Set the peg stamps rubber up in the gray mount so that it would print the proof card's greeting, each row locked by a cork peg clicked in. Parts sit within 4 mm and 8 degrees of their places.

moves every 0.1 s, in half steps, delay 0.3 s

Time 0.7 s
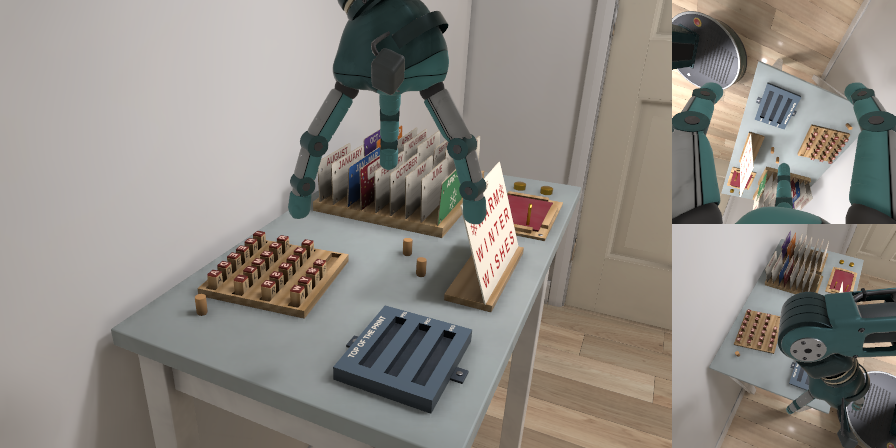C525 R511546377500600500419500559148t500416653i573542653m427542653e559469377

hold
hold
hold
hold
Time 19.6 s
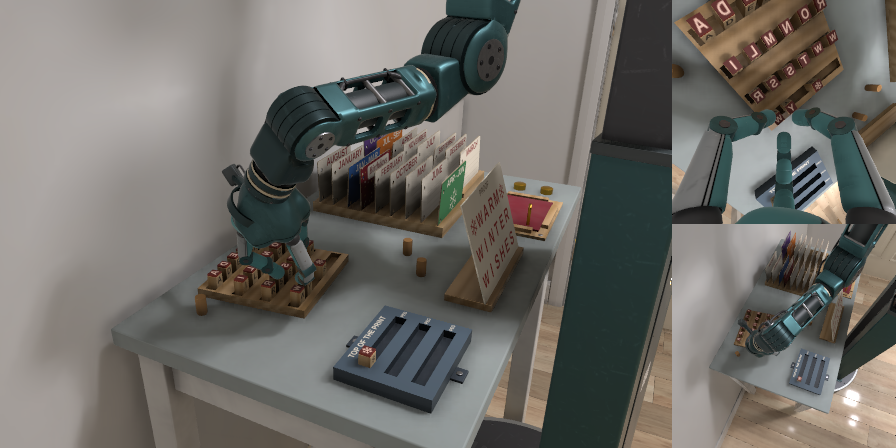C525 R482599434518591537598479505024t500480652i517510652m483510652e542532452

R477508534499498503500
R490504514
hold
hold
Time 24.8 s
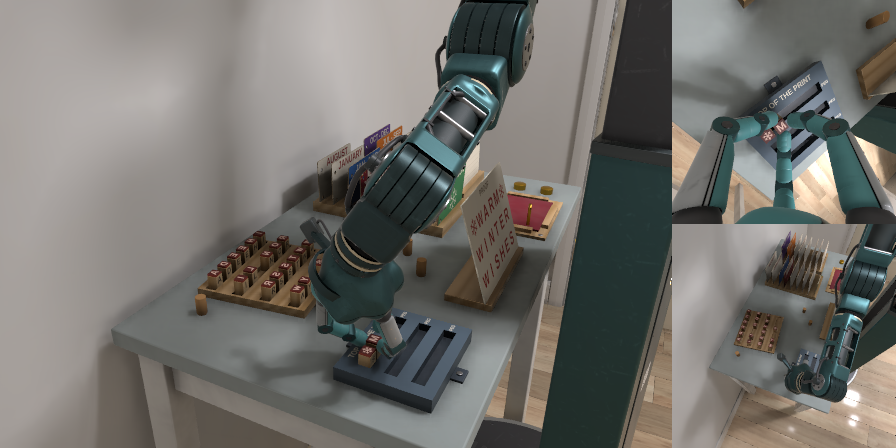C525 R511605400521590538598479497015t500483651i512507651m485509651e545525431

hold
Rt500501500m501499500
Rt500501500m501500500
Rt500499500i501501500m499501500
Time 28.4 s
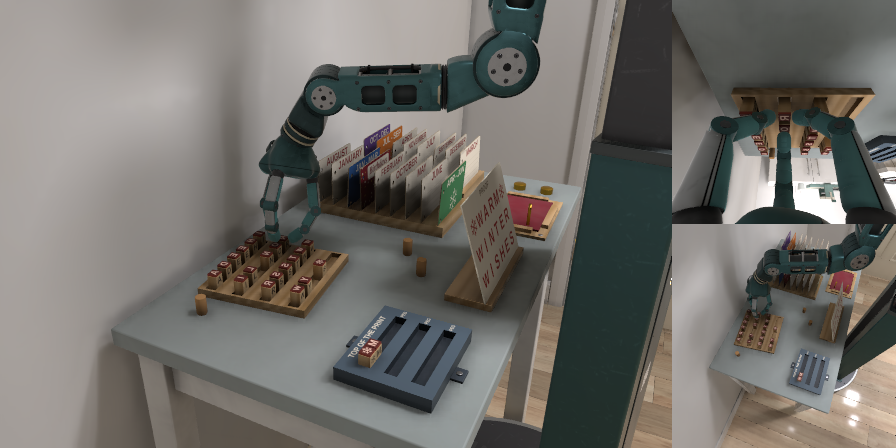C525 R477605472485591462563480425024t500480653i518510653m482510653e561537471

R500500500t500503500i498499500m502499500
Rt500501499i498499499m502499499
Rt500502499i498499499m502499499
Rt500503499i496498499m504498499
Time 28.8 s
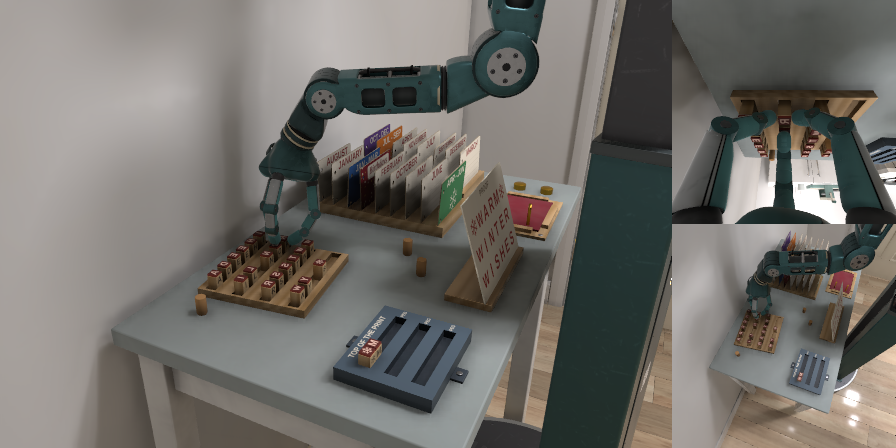C525 R477606472485591462564480425021t500481652i516509652m484509652e561537471

hold
Ri497498499m502499500
hold
Rt500503499i496498498
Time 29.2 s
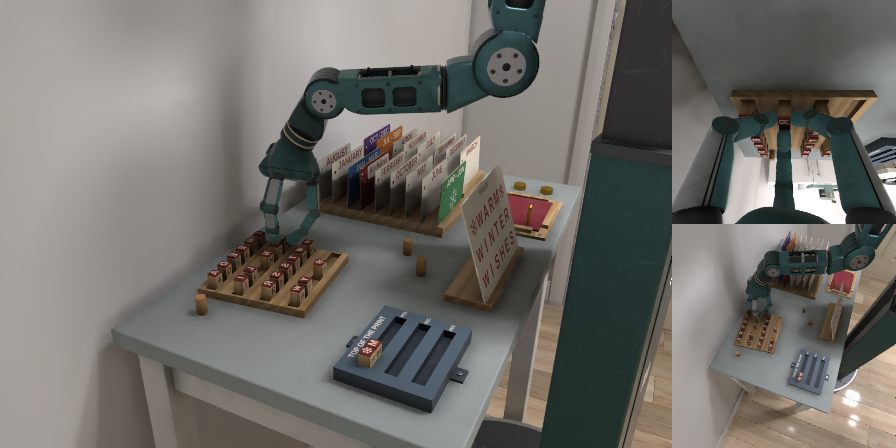C525 R477606472485591462564480425018t500482651i515509651m486508651e561537471

hold
R500496500
R500486500
R500472500
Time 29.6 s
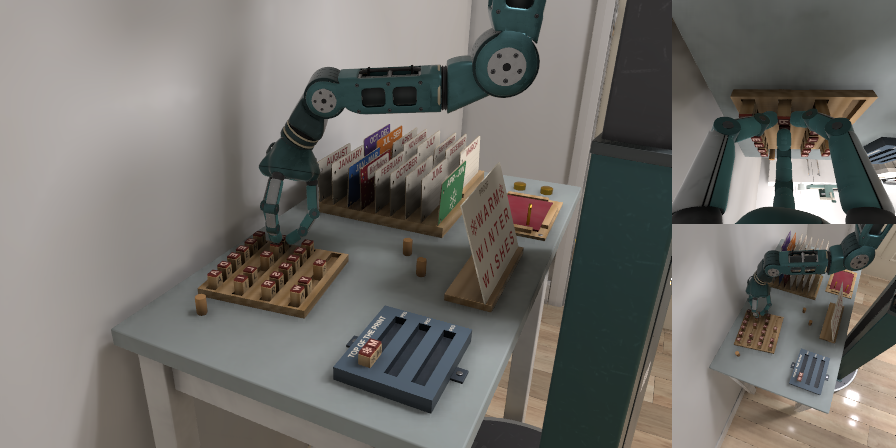C525 R477606472484591462564480425016t500483652i514508652m487507651e561537471

R500460500
R505462489
R515476468
R529486440500502500500
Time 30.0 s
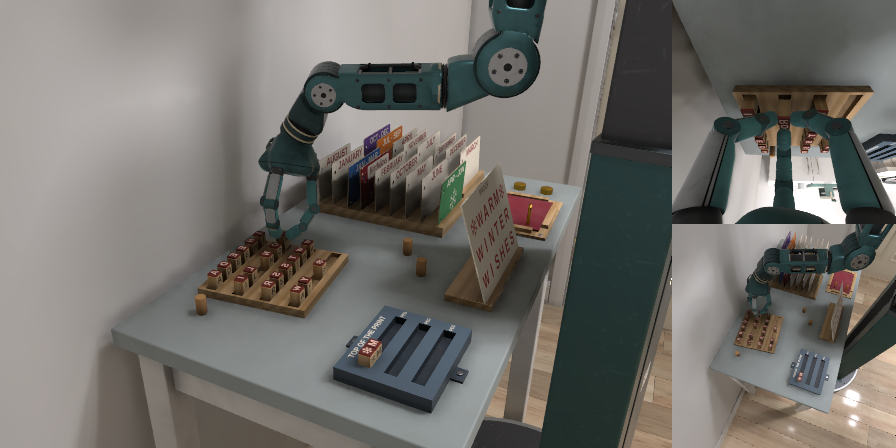C525 R477603472485591462563480425015t500483652i514508652m488507651e562537471

R547490409498506501500
R557492390497506499500
R559494386497506499500
R558496385498506501500
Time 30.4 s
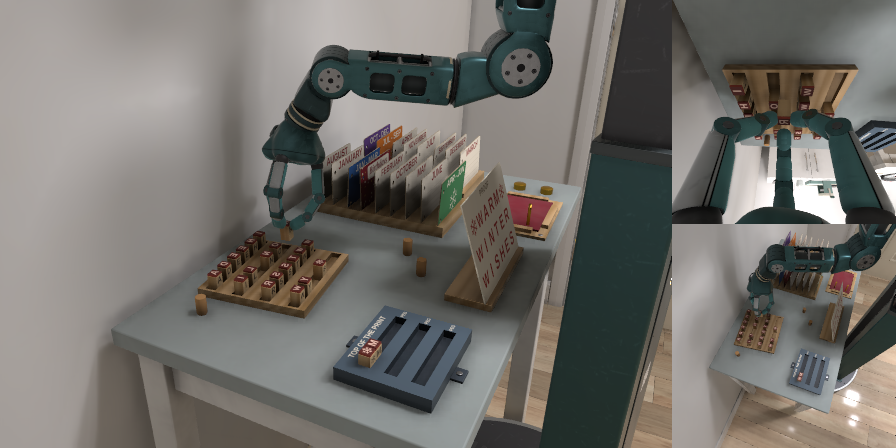C525 R480597465484591463563480425015t500483652i514508652m488507651e566537470

R558498385497506499500
R558500385497506499500
R558502385497504499500
R556506389497504499500
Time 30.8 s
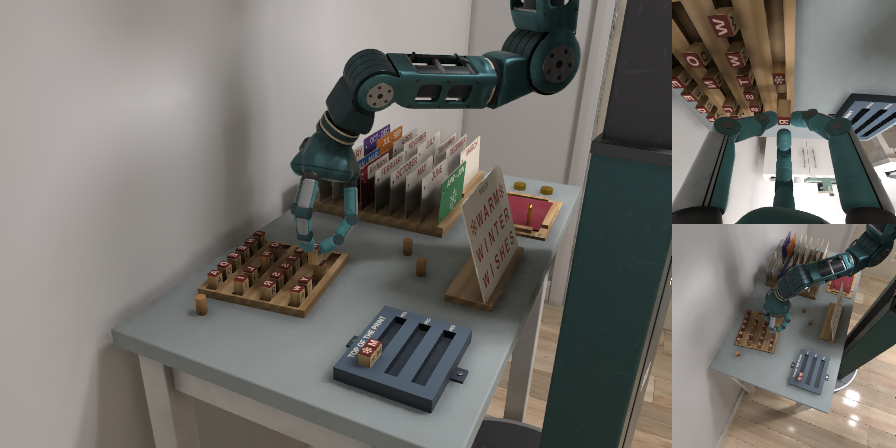C525 R493595440482591463559480422015t500483652i514508652m488507651e575537473

R553508395497504499500
R542508415497504499500
R527508443
R513506469
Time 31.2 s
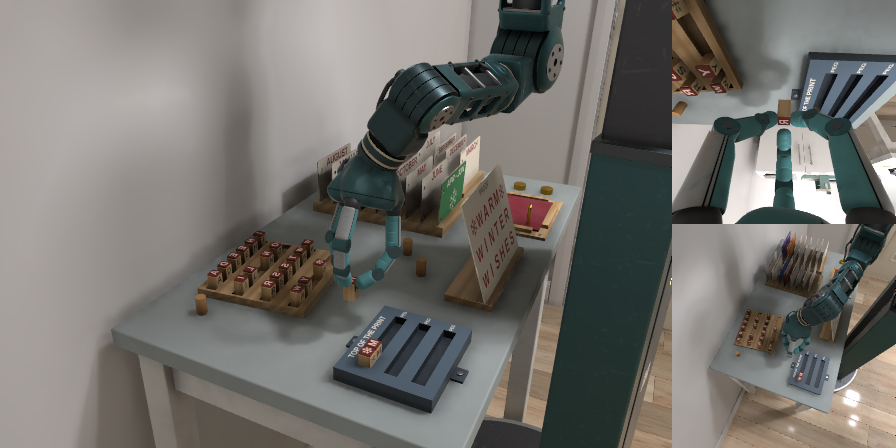C525 R506596416479591463556480420015t500483652i514508652m488507651e570537474

R507502488499500498500
hold
hold
hold
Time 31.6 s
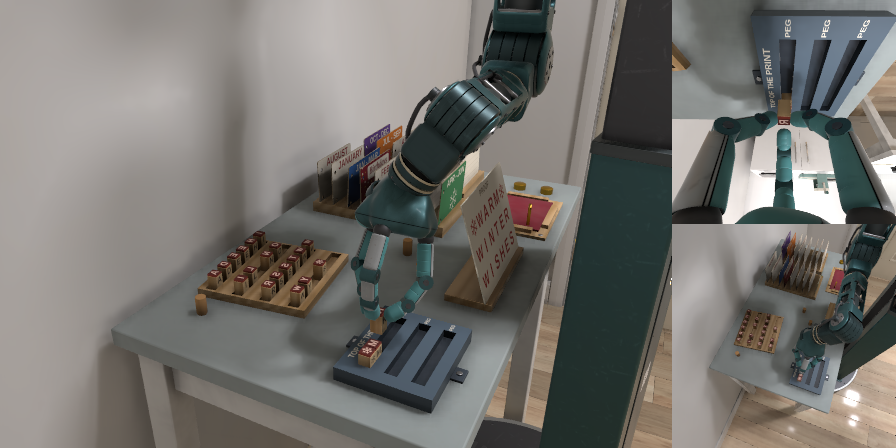C525 R512597403478590463554480419015t500483652i514508652m488507651e565537468

R498512501
R497524502
R498522501
R500516500
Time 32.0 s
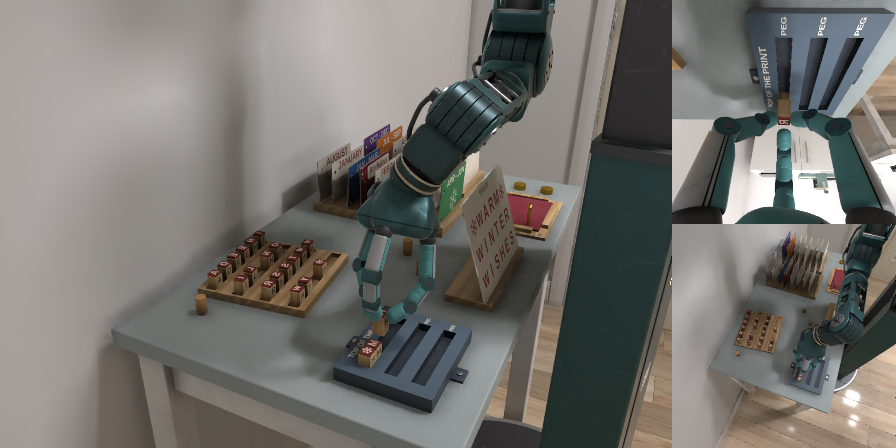C525 R512597402478590462554479419015t500483652i514508652m488507651e565537468

R500514500
R500514500
R500512500
R500512500i498498499m501499500
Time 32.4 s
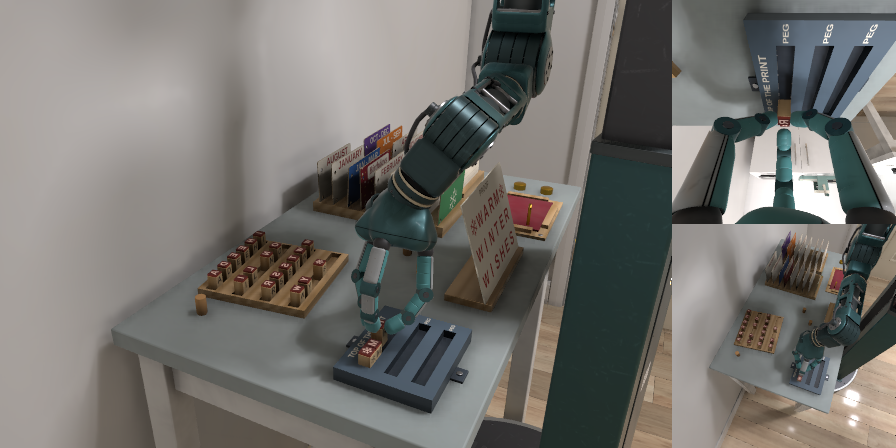C525 R512601403479590462554479419015t500483652i514508652m488507651e565537467

R498508497
R497506495
hold
hold
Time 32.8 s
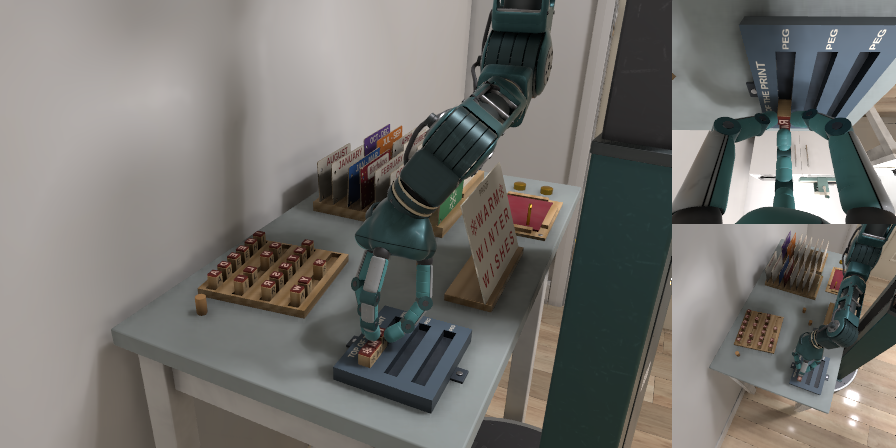C525 R512604402478590462554479419015t500483652i514508652m488507651e565537467

Ri497497499
hold
Rt500502499i498498499
Rt500501500i499499500
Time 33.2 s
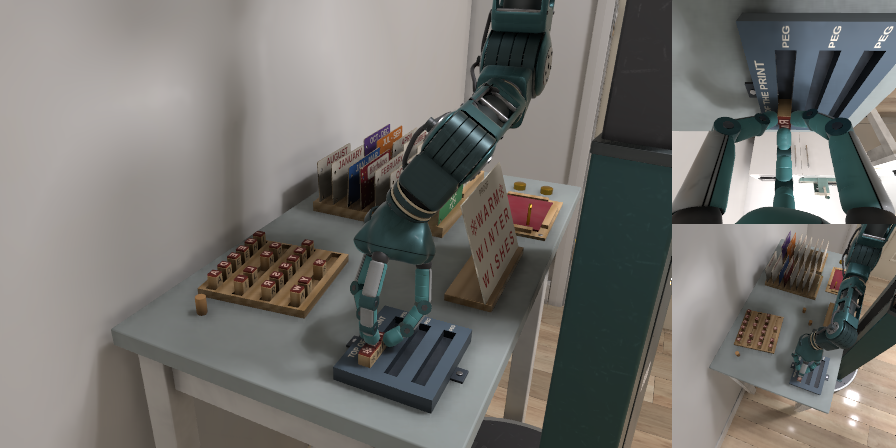C525 R512605402478590462554479419015t500483652i515508652m489506651e564537466

Rt500499500i501500500
Rt500498500i501501500m499501500
Rt500498500i502501500m498501500
Rt500498500m497502500
Rt500499500
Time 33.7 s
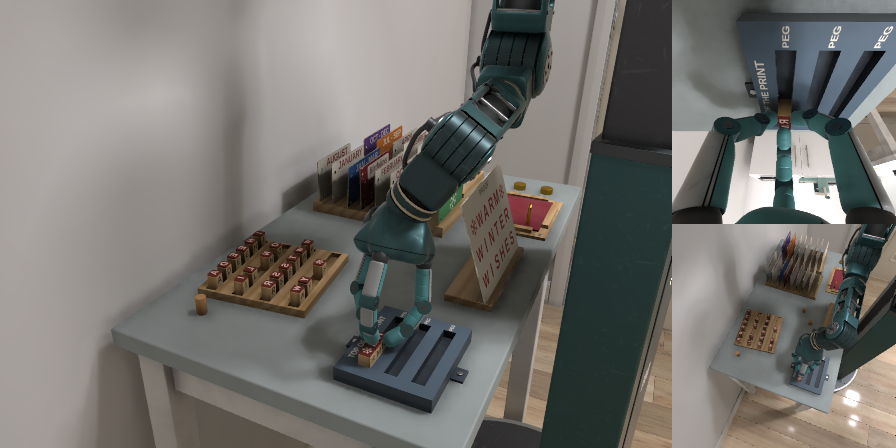C525 R512605402478590462554479419015t500482652i515509652m489506651e564537466

Rm497502501
Rt500498500i502501500m495503501
R502498499
R502496499i502501500m496502501
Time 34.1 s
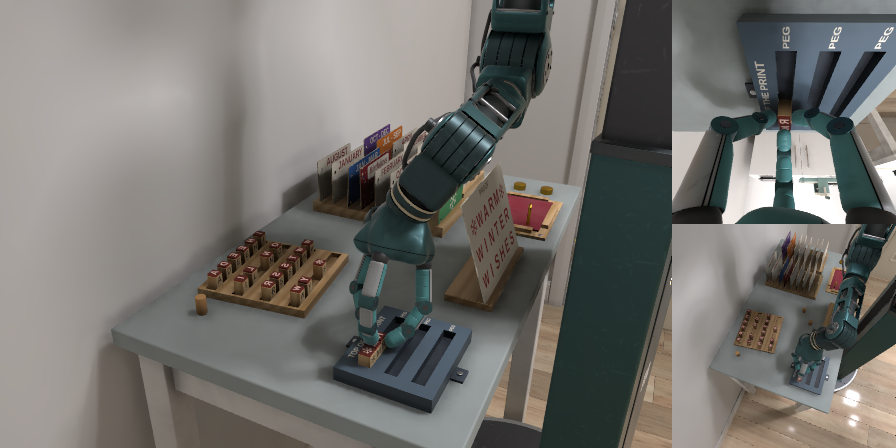C525 R512605402479590462554479419020t500480652i517510652m487508651e564537466

R502492499t500499500
R502488499
R502480499
R498476501i499500500
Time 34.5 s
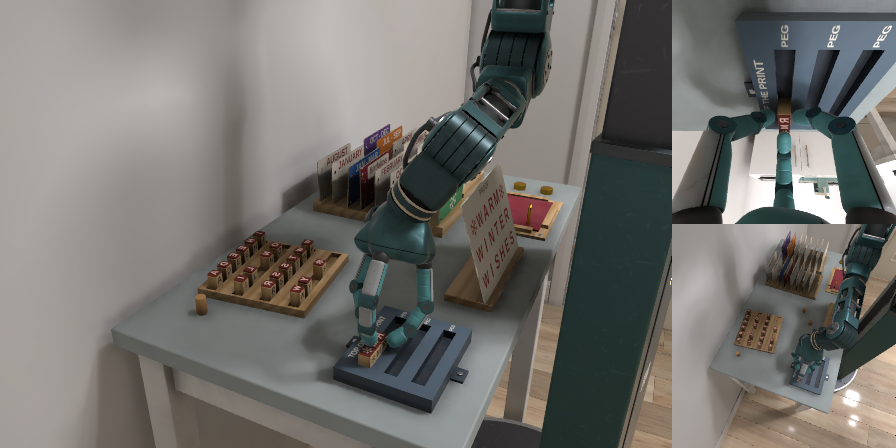C525 R512605402478590462554479419026t500478652i518511652m482510652e564537466

R484480513t500503499i495497498m504498498
R464486526500498500500t500502500i499499500m501499500
R438492544502496499500t500503499i496498499m504498499
R414494562502496499500i498499499
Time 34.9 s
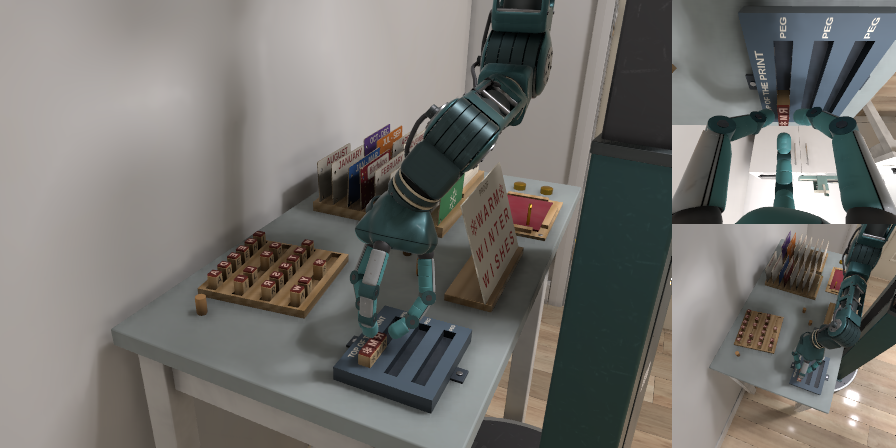C525 R512601401479590462554479419027t500478652i519511653m481511652e565537467

R404496569500496500500t500499501i501501501m499501501
R402498570500494500500
R402500570503494501500t500499501
R402502570503496501500i501501500
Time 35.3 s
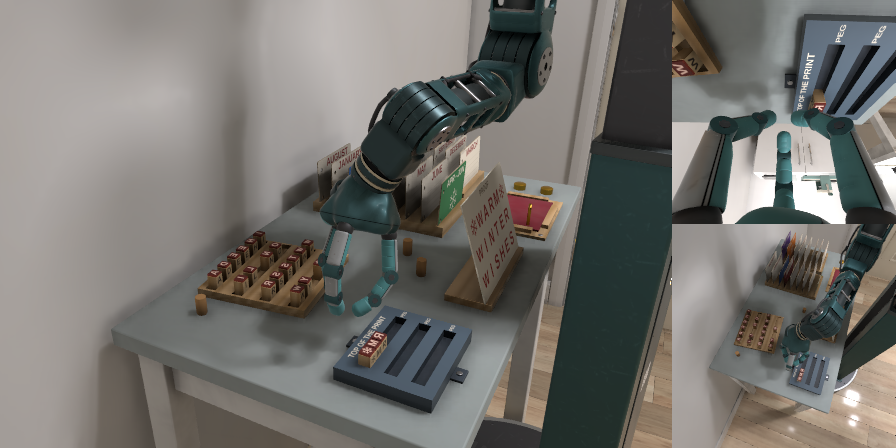C525 R499599411480591462556479420020t500481651i515509652m484509651e564537467

R402504570503496501500
R404506569503494501500
R411508564
R420508556501496502500
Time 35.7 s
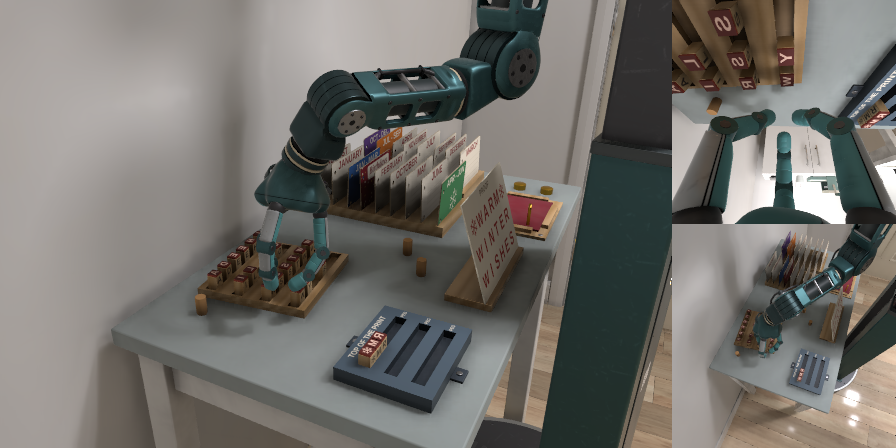C525 R478599426483591462559479422024t500479653i517510653m482510653e557536465

R441508542
R466508525
R486504512
hold
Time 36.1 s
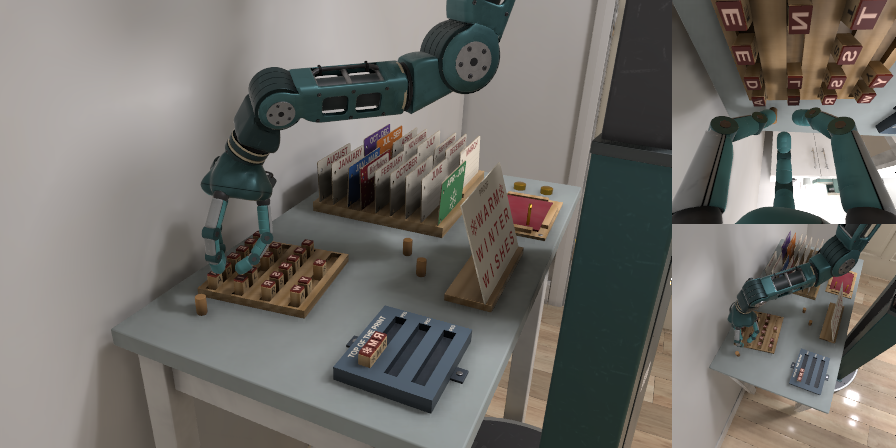C525 R458600440485591462562479425024t500479653i518510652m482510653e542533464

R502500499502500499500
hold
hold
R499510498
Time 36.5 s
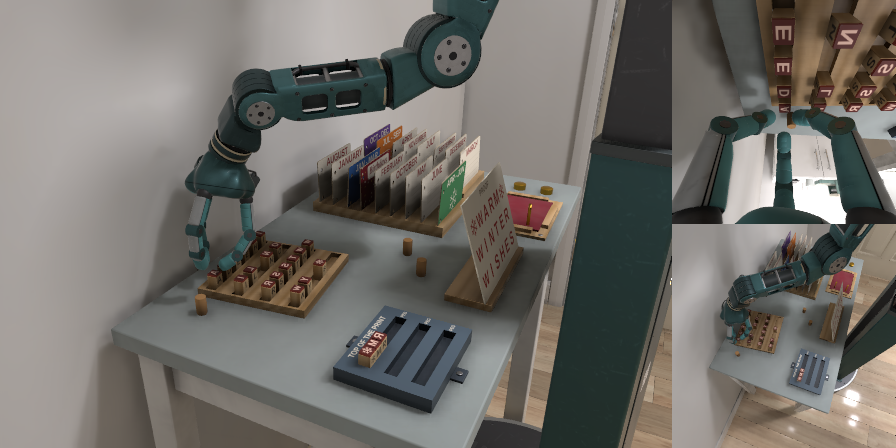C525 R454601444484591462563479425024t500479653i518510652m482510653e537532464

R499520498500498500500
R500520500
R498516501
R498510501
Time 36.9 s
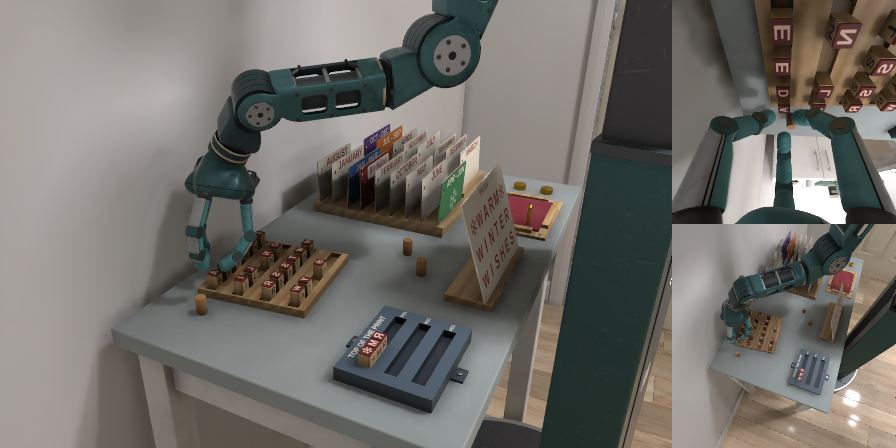C525 R454602443485591462563479425024t500479653i518510652m482510653e537532464

Rt500503500i498499500m503499500
R500502500t500503499i497498499m503498499
Rt500504498i496498498m505497498
Rt500501500i499500500m501500500
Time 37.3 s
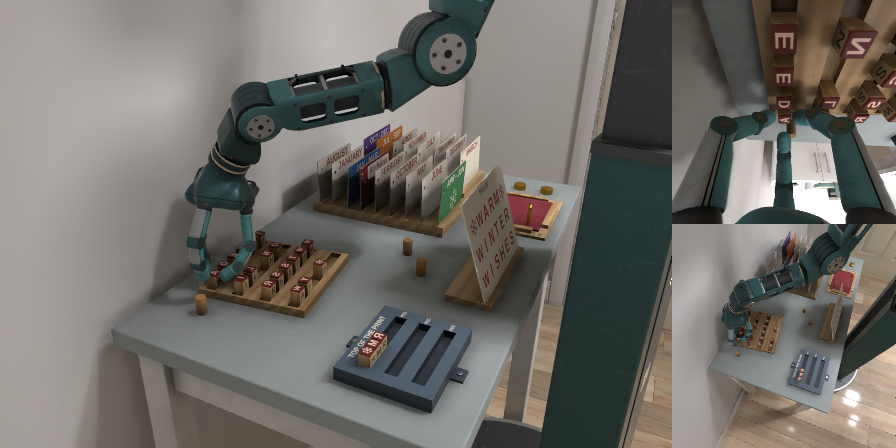C525 R453606443485591462563479425024t500479653i518510652m482510653e535531464

Rt500503499i497498499m503498499
hold
hold
Rm502499499
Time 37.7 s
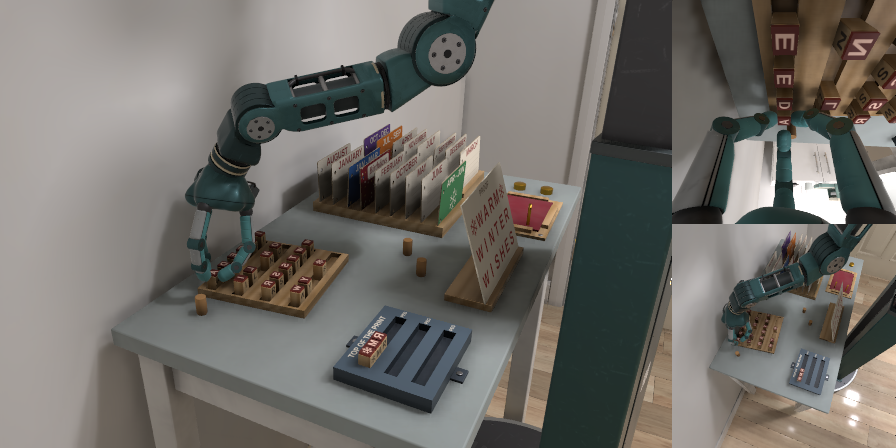C525 R453606443485591462563480425018t500482652i515509651m486508651e535531464

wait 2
R500490500
R502476499
R502466499
R504460499
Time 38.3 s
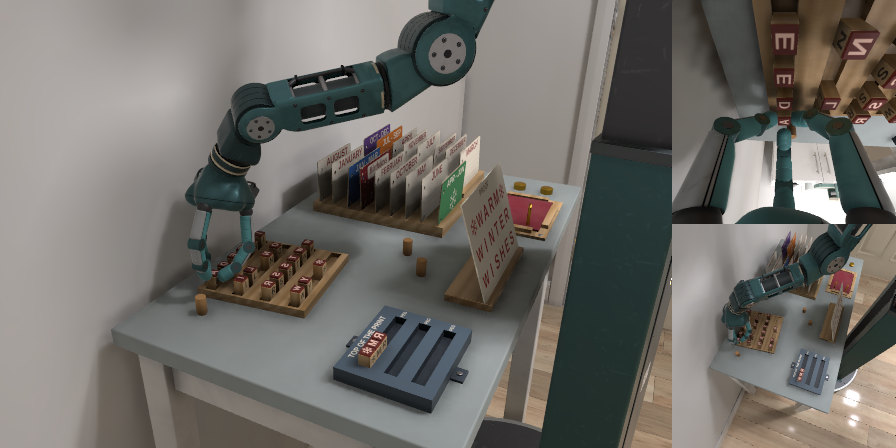C525 R453606443485591462563480425015t500483652i515509652m488507651e535531464

R518470491500502500500
R538484477498502501500
R564488460498504501500
R588490444500504500500
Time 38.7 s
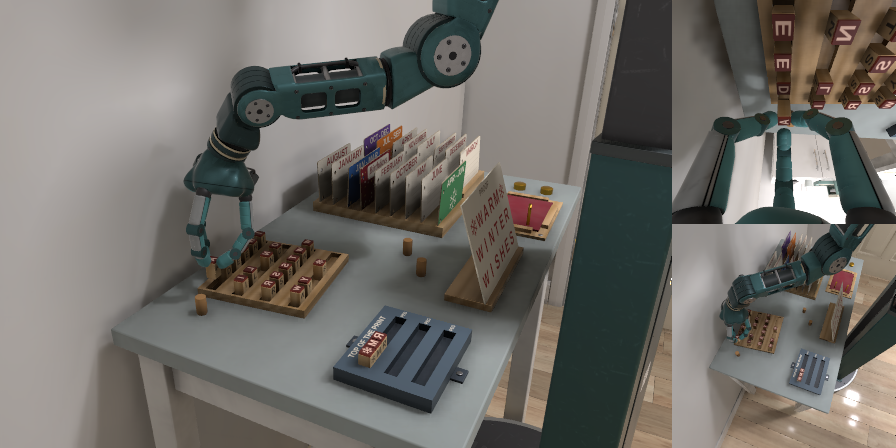C525 R454599443485591462563480425015t500483652i515509652m488507651e537532464

R600492438498504501500
R600494438498506501500
R599498439
R597500440497504499500
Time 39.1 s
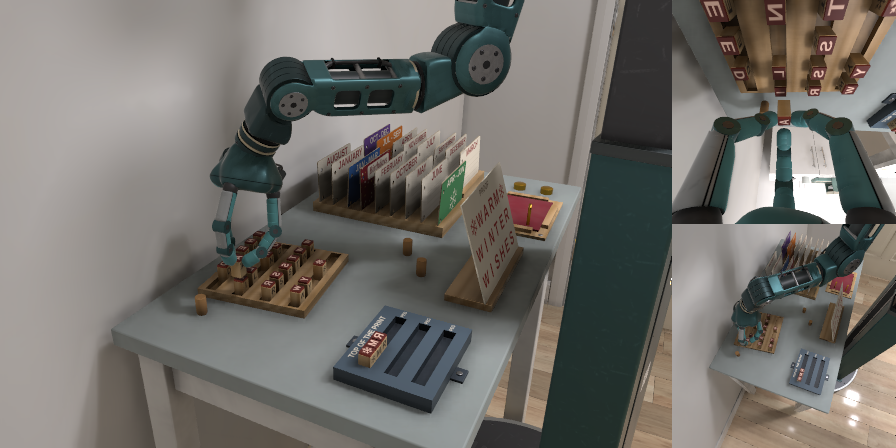C525 R467596435483591463561480423015t500483652i515509652m488507651e550535464

R599502439497506499500
R598504437497506499500
R591506442499504498500
R581508448499502498500
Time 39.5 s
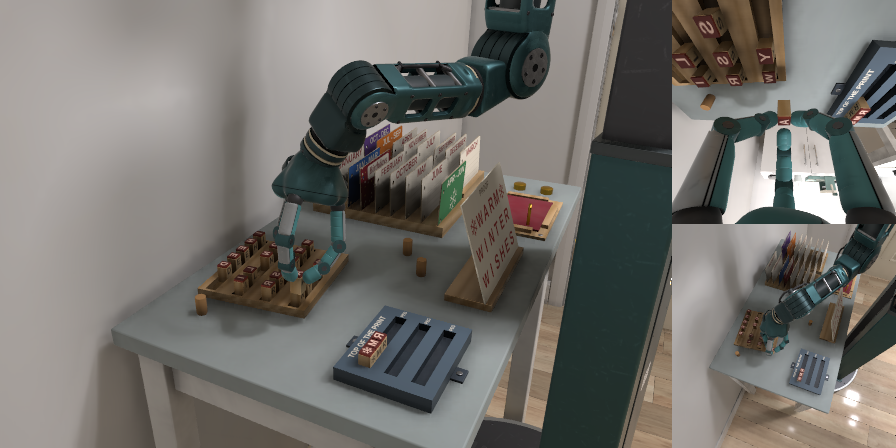C525 R489595421481591463558480421015t500483652i515509652m488507651e564537468

R558508461499502498500
R535508477499502498500
R516506487
hold
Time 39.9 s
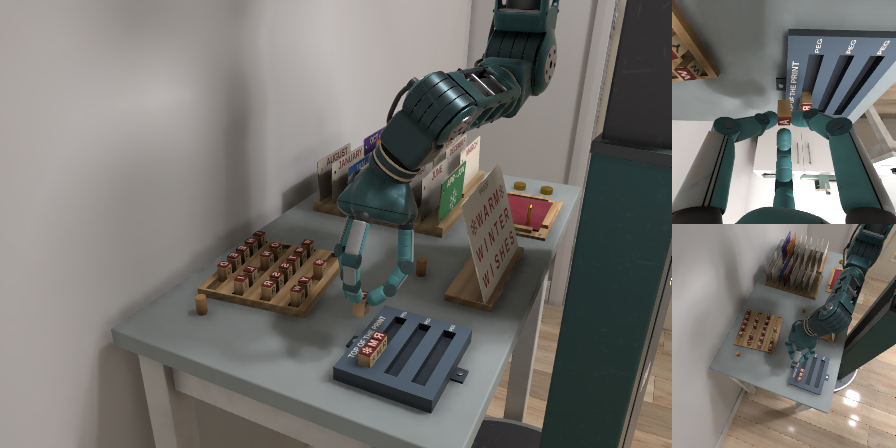C525 R509596409479590463555480419015t500483652i515509652m488507651e567537471

R500500500
hold
R500502500
R502512499
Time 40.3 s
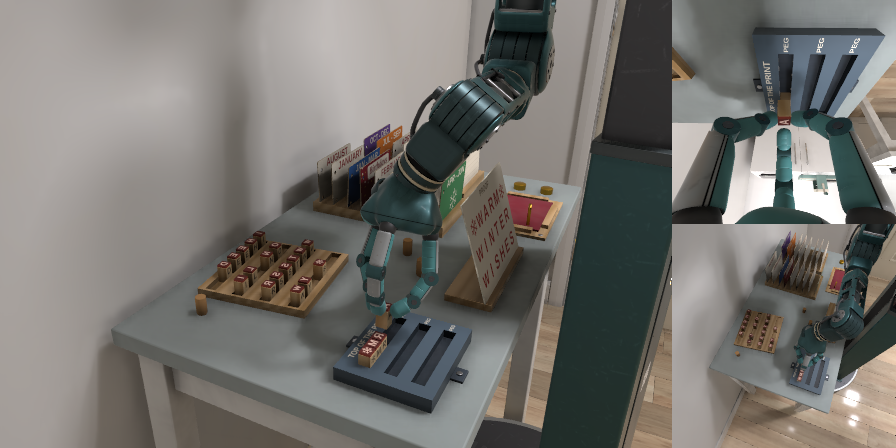C525 R514597406478590463554480419015t500483652i515509652m488507651e567537471

R502522499
R501522497
R499518498
R500514500
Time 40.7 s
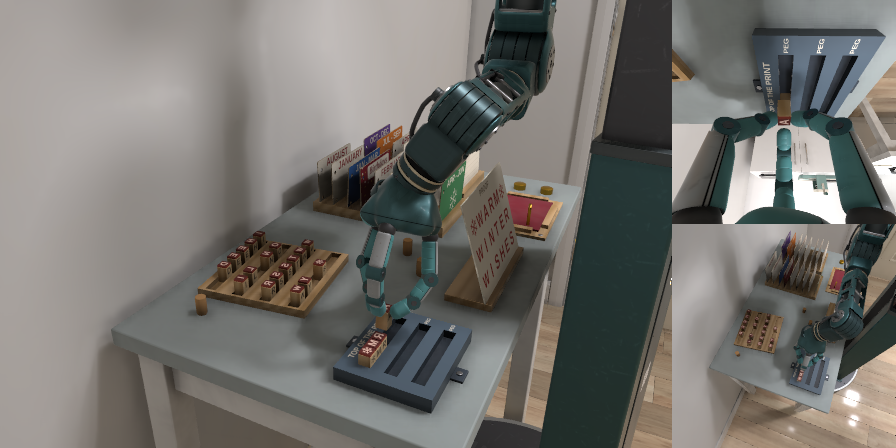C525 R514598406479590463554479419015t500483652i515509652m488507651e567537471

R500512500
R500512500
R500512500
R498508497
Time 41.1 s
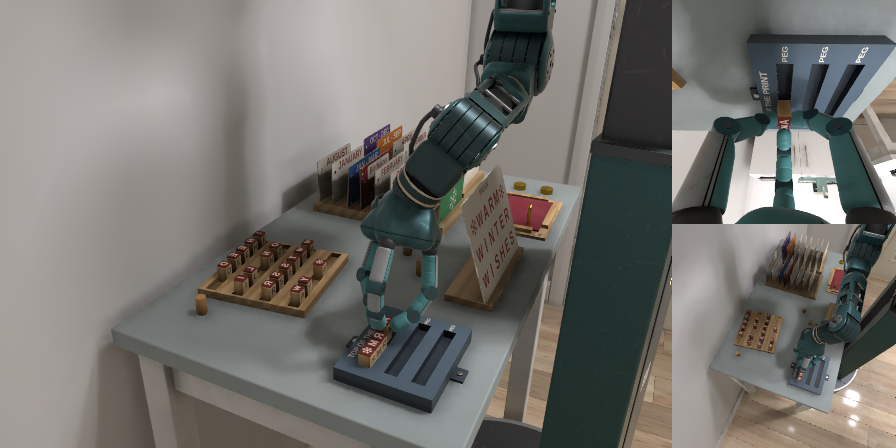C525 R514603405479590463554479419015t500483652i515509652m488507651e566537470

R497504495
R498502497
hold
hold
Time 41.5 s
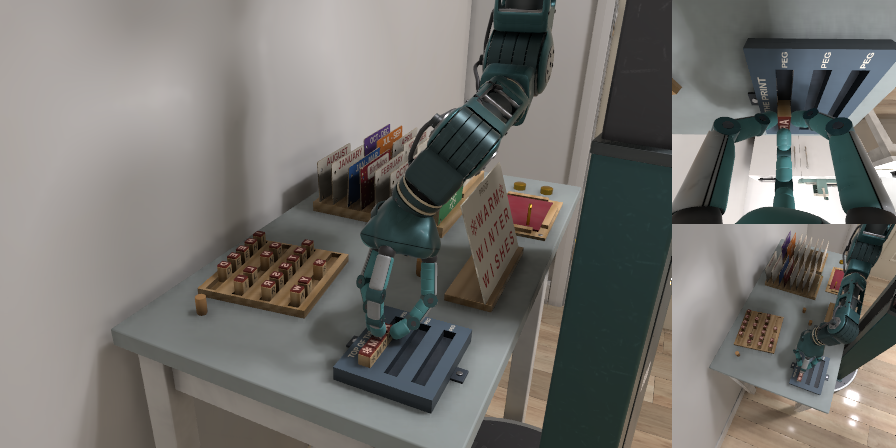C525 R514605405479590463554479419015t500483652i515509652m488507651e566537469

hold
hold
R500496500
R500488500
R500478500
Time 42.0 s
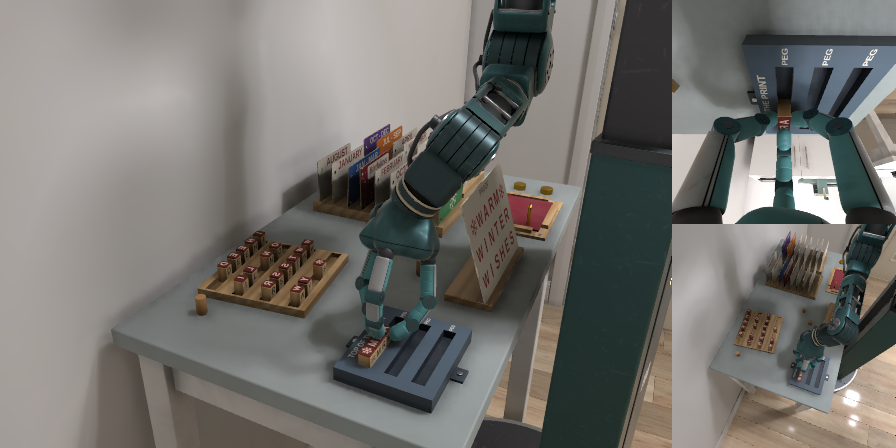C525 R514605405479590463554479419015t500483652i515509652m489507650e566537469

R500472500
R500472500
R500478500
R500488500
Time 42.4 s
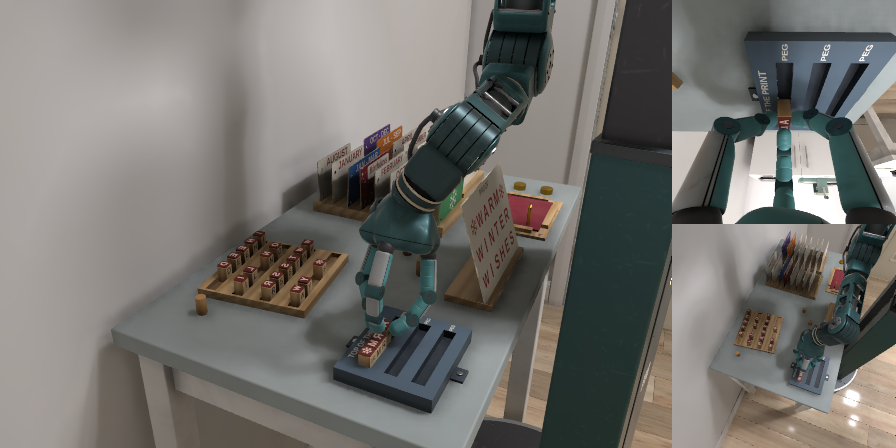C525 R514603405479590463554479419015t500483652i515509652m489507650e566537469

hold
hold
R502510503
R503520505500502500500
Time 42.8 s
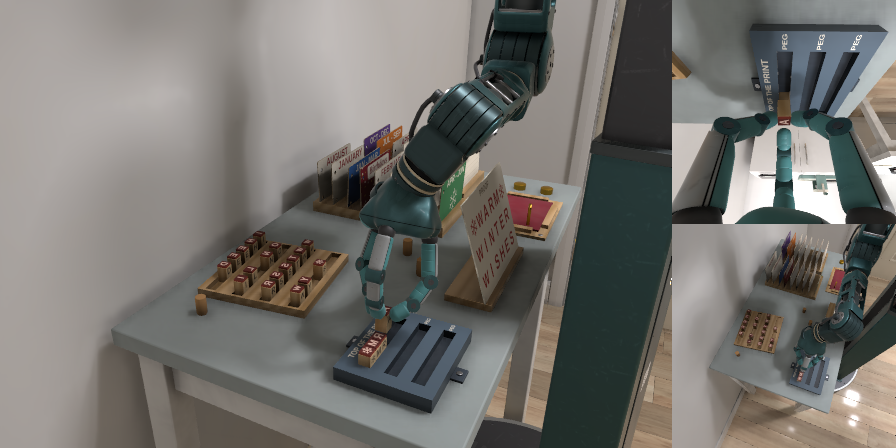C525 R514598405479590463554479419015t500483652i515509652m489507650e566537470

R503520505
R501516502
R500514500
R499512498
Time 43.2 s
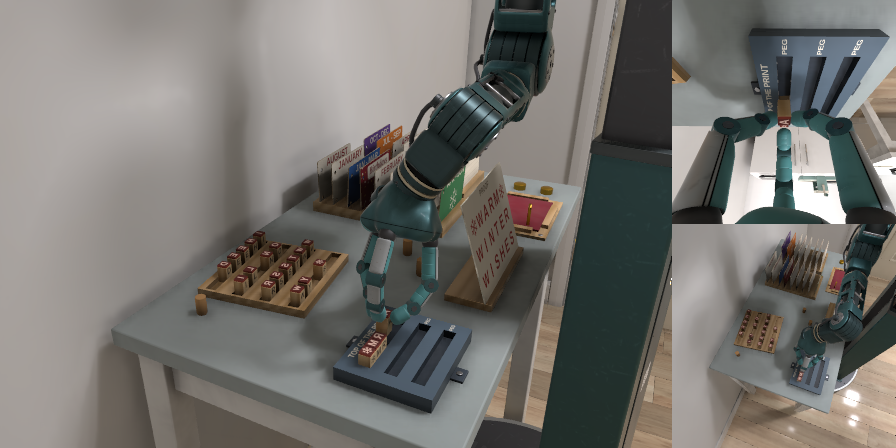C525 R514600405479590463554479418015t500483652i515509652m489507650e566537470

R500512500
R500512500
R498508497
R497504495
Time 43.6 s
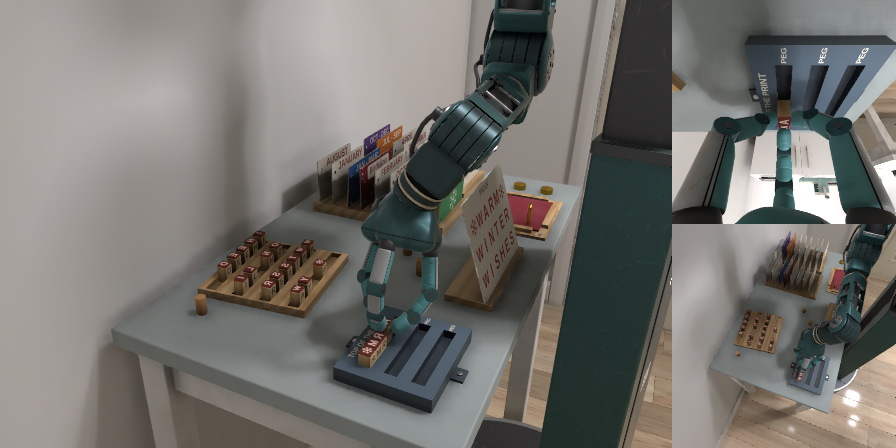C525 R514603405479590463554479418015t500483652i515509652m489507650e566537470

R498502497
hold
hold
hold
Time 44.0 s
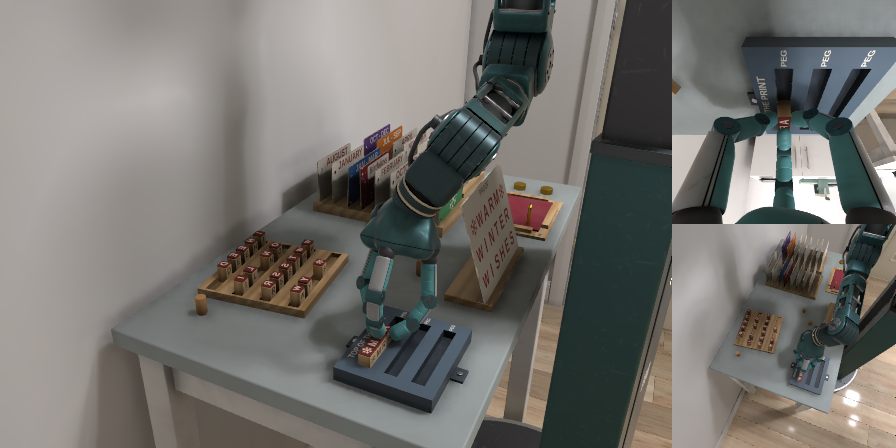C525 R514605405479590463554479418015t500483652i515509652m489506650e566537469

Rt500501500i498499499
Rt500499500i499500500
Ri501501500m499501500
Rt500498500i502501500m498501500
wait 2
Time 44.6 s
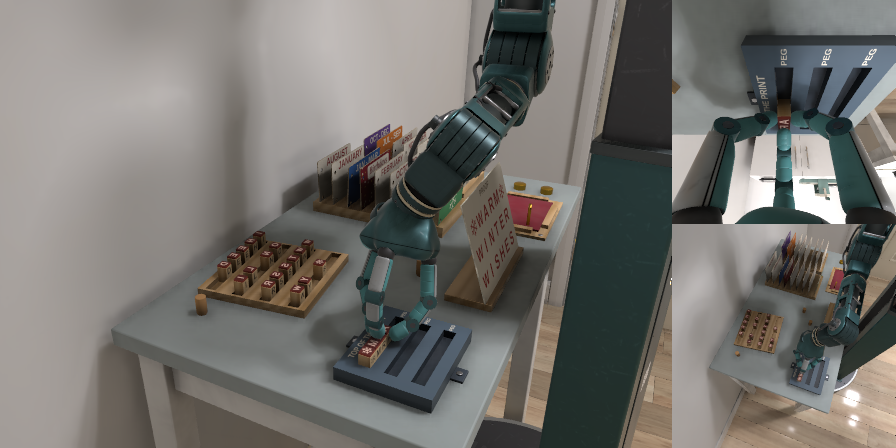C525 R514605405478590463554479418015t500483652i515509652m489507650e566537469

Rt500498500i501501500m497502501
R499498498m498501500
R502494499m497502501
R502490499t500499500i501501500m497502501
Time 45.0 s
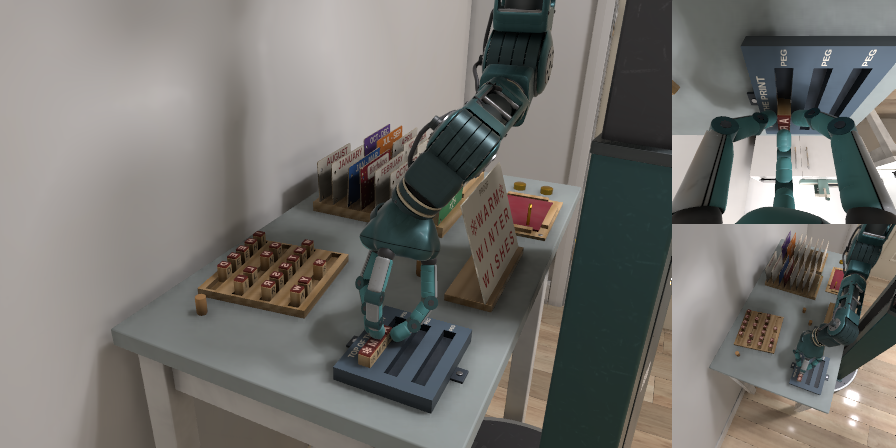C525 R514605405479590463554479418019t500481652i517510652m487507650e566537469

R502484499t500499500m496502501
R500476500m497502501
R496476512t500501500i499499500m500500501
R488484532500498500500t500503499i496498499m503498499
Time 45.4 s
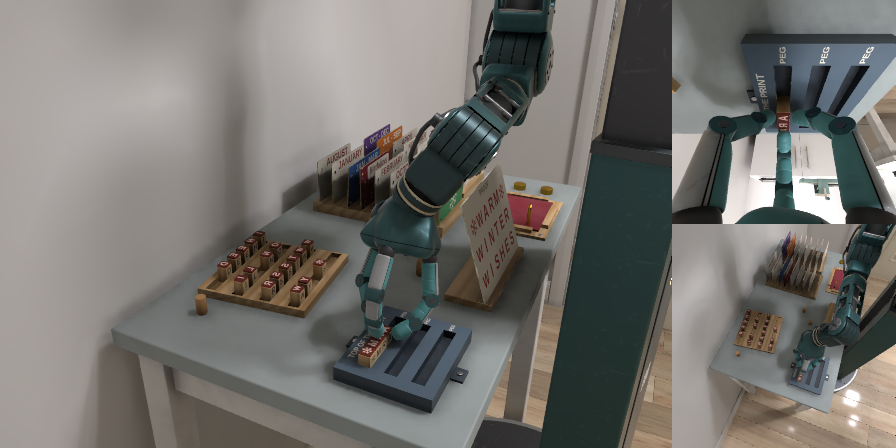C525 R514604405479590463554479418023t500479652i518510652m484509651e566537469

R473490564500496500500t500501500i499500500m501500500
R456492599500494500500t500503499i497498499m503498499
R448494624500494500500t500499501i502501501m498501501
R447496629502494499500
